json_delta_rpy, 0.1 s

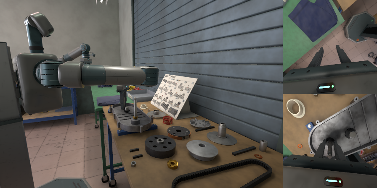R 529 -120 869, 0 0 -100, -86 -52 0, 34. L 487 379 1065, 0 0 -100, -80 -60 0, 56. Base. Camera -85 -962 1188, 67 71 -21, 73 -69 -1

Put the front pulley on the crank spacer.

{"right": {"position": {"x": 0.1, "y": 0.0, "z": 14.9}}}
